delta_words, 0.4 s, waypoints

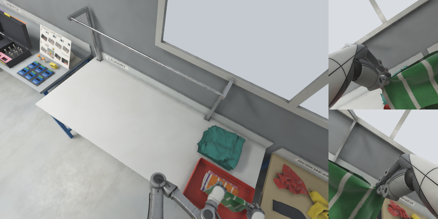R 630 1136 79, 22 79 58, 41 -61 68, 0, tips 17 42 134, 26 54 136, 2 53 134, -11 50 131. L 470 1136 175, 40 79 47, -40 61 -68, 0, tips 17 -42 135, 26 -55 136, 2 -54 135, -11 -49 131. Base. Camera 1461, 9 84 53, 99 -11 0

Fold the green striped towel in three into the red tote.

R right 14 down 14 away 24 tipnear 3 tipleft 2t506543475i492475487m503489493r500501501 L right 13 down 15 away 24 tipnear 3 tipleft 2t506456475i492526486m504512493r500498501 B500500500
